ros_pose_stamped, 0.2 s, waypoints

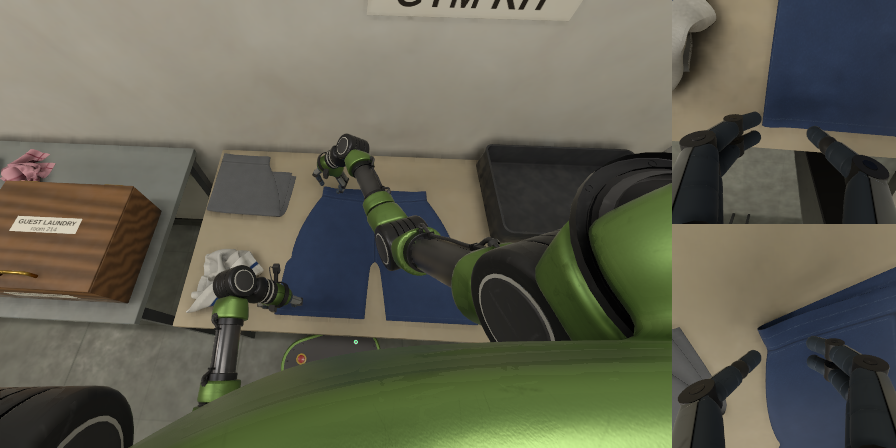R 652 -158 68, 0 0 -100, -60 -80 0, 49, tips 0 -34 145, 12 33 146, -12 33 146. L 289 92 67, 0 0 -100, -32 -95 0, 50, tips 0 34 146, 12 -33 147, -12 -33 147. Base. Head -16 64. Camera 93 -17 934, 42 -12 -90, -28 -96 0
right_pose: {position: {x: 0.6524, y: -0.1583, z: 0.0680}, orientation: {x: -0.948, y: 0.317, z: 0.001, w: 0.000}}
right_gripper: {position: 0.0494}
right_thumb: {thumb_x: 0.0000, thumb_y: -0.0340, thumb_z: 0.1452}
right_index: {index_x: 0.0115, index_y: 0.0326, index_z: 0.1463}
right_middle: {middle_x: -0.0115, middle_y: 0.0326, middle_z: 0.1463}
left_pose: {position: {x: 0.2890, y: 0.0922, z: 0.0672}, orientation: {x: 0.987, y: -0.163, z: 0.000, w: 0.000}}
left_gripper: {position: 0.0497}
left_thumb: {thumb_x: 0.0000, thumb_y: 0.0340, thumb_z: 0.1456}
left_index: {index_x: 0.0115, index_y: -0.0329, index_z: 0.1468}
left_middle: {middle_x: -0.0115, middle_y: -0.0329, middle_z: 0.1468}
base: {forward: 0.0000, left: 0.0000, turn_left: 0.000}
head: {pan: -0.279, tilt: 1.117}

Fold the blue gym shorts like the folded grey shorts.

right_pose: {position: {x: 0.6506, y: -0.1607, z: 0.0391}, orientation: {x: -0.948, y: 0.317, z: 0.000, w: 0.000}}
right_gripper: {position: 0.0500}
right_thumb: {thumb_x: 0.0000, thumb_y: -0.0342, thumb_z: 0.1453}
right_index: {index_x: 0.0115, index_y: 0.0329, index_z: 0.1462}
right_middle: {middle_x: -0.0115, middle_y: 0.0329, middle_z: 0.1462}
left_pose: {position: {x: 0.2879, y: 0.0885, z: 0.0388}, orientation: {x: 0.987, y: -0.163, z: 0.000, w: 0.000}}
left_gripper: {position: 0.0501}
left_thumb: {thumb_x: 0.0000, thumb_y: 0.0342, thumb_z: 0.1456}
left_index: {index_x: 0.0115, index_y: -0.0331, index_z: 0.1470}
left_middle: {middle_x: -0.0115, middle_y: -0.0331, middle_z: 0.1470}
base: {forward: 0.0001, left: 0.0001, turn_left: 0.000}
